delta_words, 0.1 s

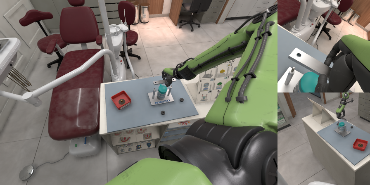R 163 580 500, -10 99 -1, -24 -1 97, 10, tips 18 29 107, 18 64 108, 6 45 63, -11 42 56. Base. Camera 770, 0 81 59, 100 0 0

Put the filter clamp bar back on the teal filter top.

R right 1 down 18 near 1 tipaway 0 close 10t500504498i501494497m500500500r500500500 B500500500
